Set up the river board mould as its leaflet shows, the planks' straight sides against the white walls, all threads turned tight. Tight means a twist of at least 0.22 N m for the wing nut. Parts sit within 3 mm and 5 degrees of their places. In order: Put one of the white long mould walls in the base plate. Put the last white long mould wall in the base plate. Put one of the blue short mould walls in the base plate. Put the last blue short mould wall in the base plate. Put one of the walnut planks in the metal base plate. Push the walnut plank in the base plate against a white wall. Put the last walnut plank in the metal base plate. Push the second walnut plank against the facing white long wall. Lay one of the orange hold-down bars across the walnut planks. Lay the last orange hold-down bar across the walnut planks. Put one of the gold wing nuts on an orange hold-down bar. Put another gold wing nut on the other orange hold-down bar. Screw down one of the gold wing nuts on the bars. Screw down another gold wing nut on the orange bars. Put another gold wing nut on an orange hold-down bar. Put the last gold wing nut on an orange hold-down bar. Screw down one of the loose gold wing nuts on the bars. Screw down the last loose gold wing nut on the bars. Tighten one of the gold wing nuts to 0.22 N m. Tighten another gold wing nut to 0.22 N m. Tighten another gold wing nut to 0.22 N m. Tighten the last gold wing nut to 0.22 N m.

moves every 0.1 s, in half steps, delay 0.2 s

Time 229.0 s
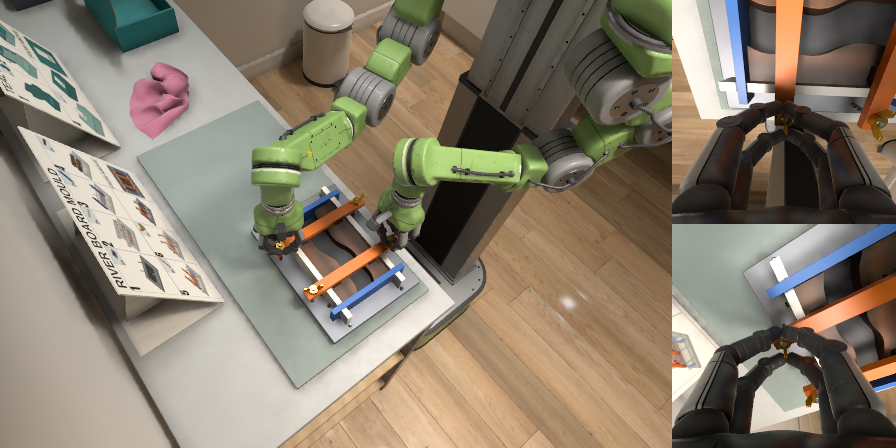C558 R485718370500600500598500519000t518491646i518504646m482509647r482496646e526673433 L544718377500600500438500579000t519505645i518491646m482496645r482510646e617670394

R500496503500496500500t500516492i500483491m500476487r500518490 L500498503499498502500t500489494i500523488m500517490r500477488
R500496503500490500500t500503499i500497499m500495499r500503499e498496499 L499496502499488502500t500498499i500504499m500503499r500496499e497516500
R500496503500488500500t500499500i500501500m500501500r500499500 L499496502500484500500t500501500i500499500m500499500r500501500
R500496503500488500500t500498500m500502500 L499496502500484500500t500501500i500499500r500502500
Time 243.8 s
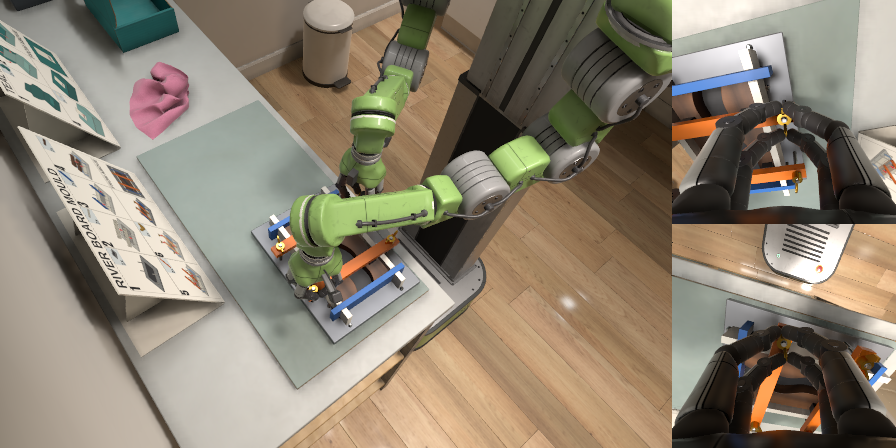C558 R526718401500600500582500443000t518490647i518505646m482510647r482495646e551683469 L503718346500600500409500459000t519505645i518490647m482496646r482510647e573669376

R503498500500488500500t500497500i500501499m500503500r500499499 L502496501500490500500t500501499i500497500m500499499r500503500
R502490501t500496500i500507499m500505500r500495499 L502490501500494500500t500505499i500496500m500494499r500505500
R502476501500498500500t500498500i500508500m500503500r500493500 L503478500t500507500m500492500r500503500
R490464505t500498500i500508500m500503500r500493500 L512464495
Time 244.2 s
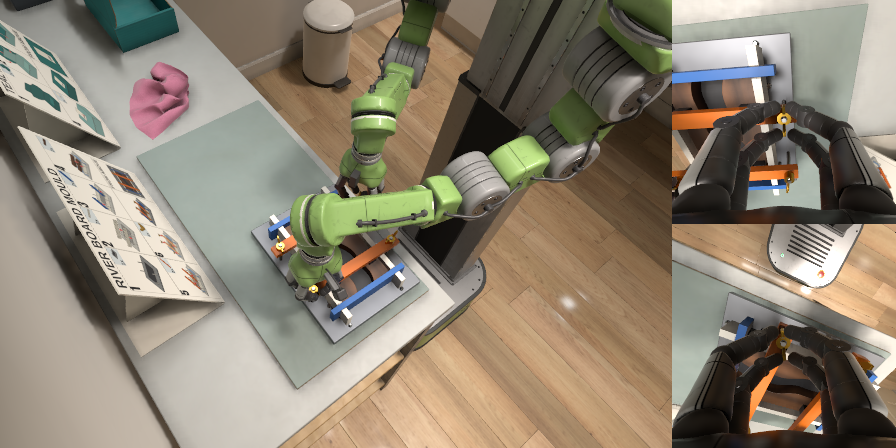C558 R526718401500600500588500453005t518487647i518508646m482513647r482491646e551681469 L503718346500600500414500448005t519509646i518488647m482492646r482513647e572669376

R461462514t500493500i500510501m500507500r500490501 L534458482t500509501i500493500m500491501r500506500
R431464525t500488500i500513501m500512500r500487501 L558456466t500512501i500488500m500488501r500511500
R408468534t500489500m500511500r500488501 L578458451t500512501i500488500m500488500r500512500
R394470538 L591462443
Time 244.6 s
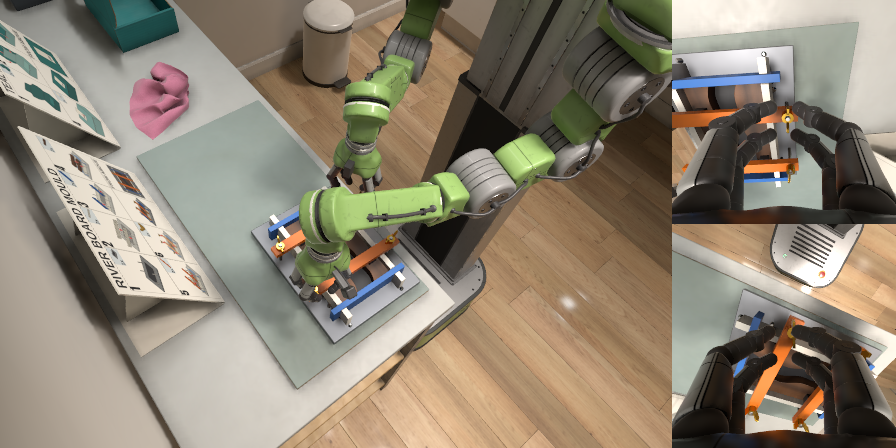C558 R520711403500600500589500453021t518481647i518518646m482518647r482482646e551676468 L507711343499600500415499448019t519518646i518483647m482482646r482518647e574667376

R387472540 L588466446
R388472539 L576472454
R397474538 L554480467
R412478533 L534488482
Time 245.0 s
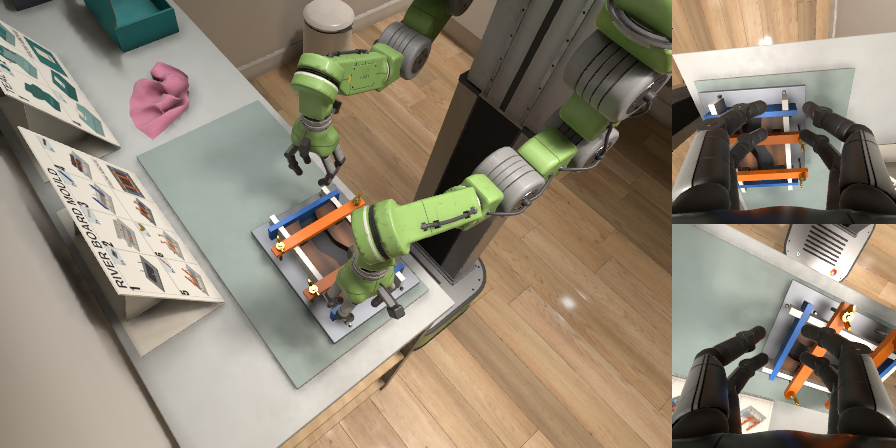C558 R501706409501600500588499453038t518473647i518527647m482527647r482472647e547669465 L523704333499600500415499448039t519528647i518473647m482473646r482527647e585663375

R435484524e466496484 L516494493
R461488514
hold
R497496503
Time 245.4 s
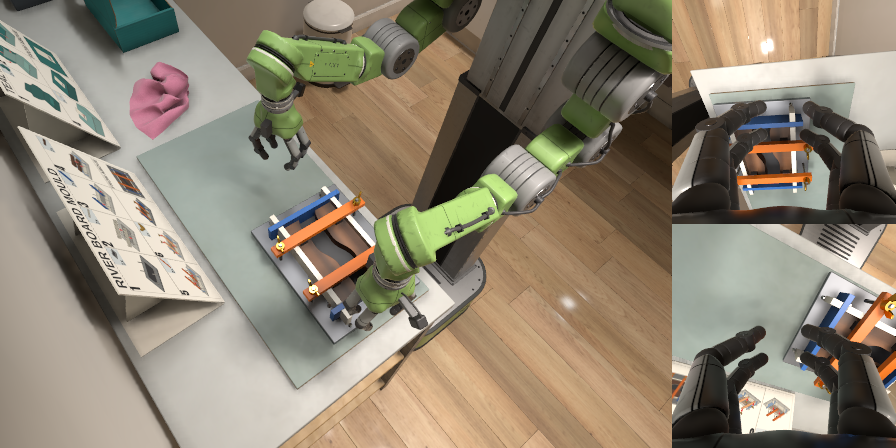C558 R483701416501600500588499453039t518472647i518527647m482527647r482472647e539665461 L530701329499600500415499448040t519528647i518472647m482472646r482528647e589661374

hold
hold
hold
hold
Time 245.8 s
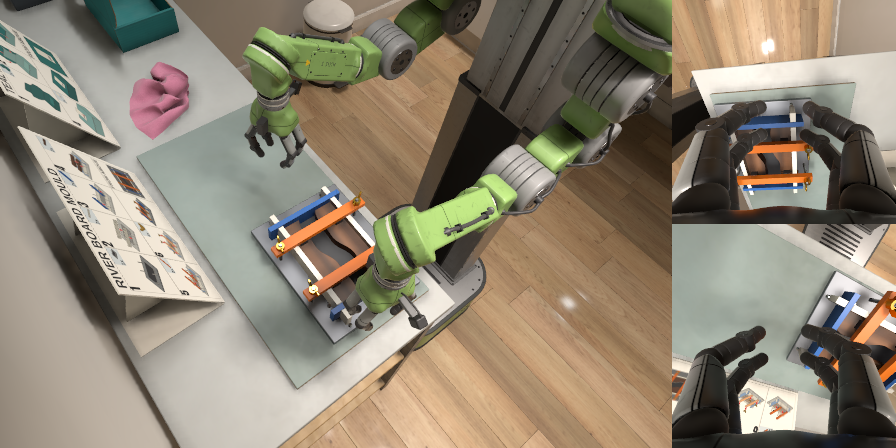C558 R480701416500600500588500453039t518472647i518527647m482527647r482472647e538665460 L531701329500600500415500448040t519528647i518472647m482472646r482528647e589661374

L500500500
hold
L502500501
hold
hold
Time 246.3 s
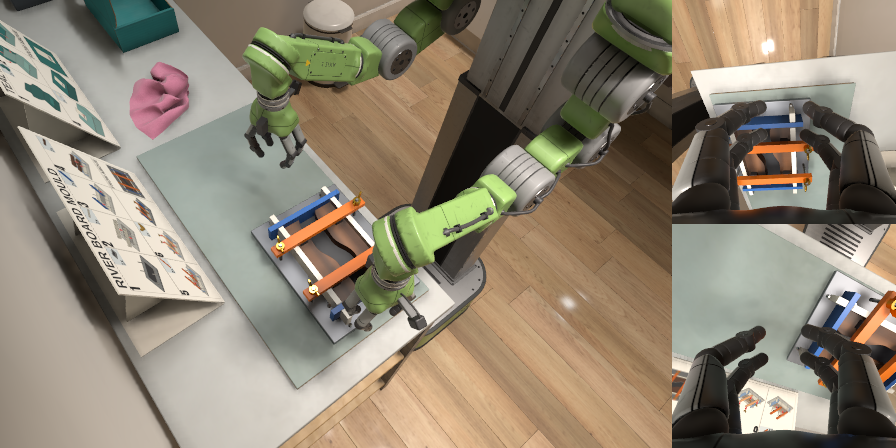C558 R480701416500600500588500453039t518472647i518527647m482527647r482472647e538665460 L530701328500600500415500448040t519528647i518472647m482472646r482528647e588661374

hold
hold
hold
hold
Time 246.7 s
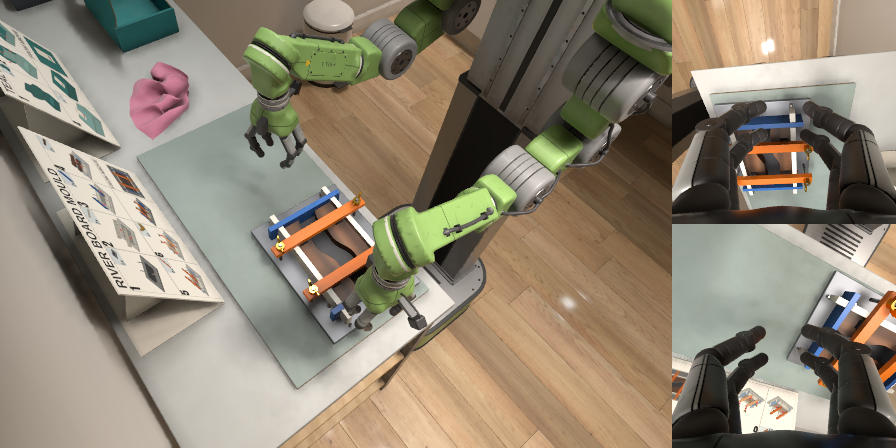C558 R480701416500600500588500453039t518472647i518527647m482527647r482472647e538665460 L530701328500600500415500448040t519528647i518472647m482472646r482528647e588661374

hold
hold
hold
hold
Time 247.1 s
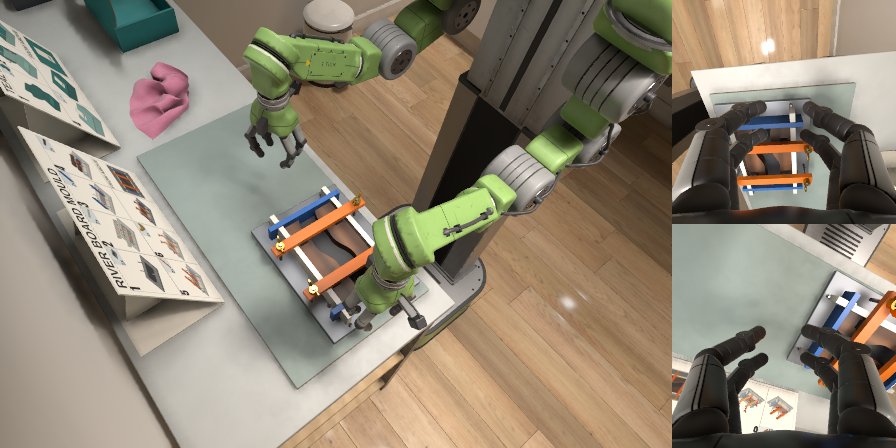C558 R480701416500600500588500453039t518472647i518527647m482527647r482472647e538665460 L530701328500600500415500448040t519528647i518472647m482472646r482528647e588661374

done
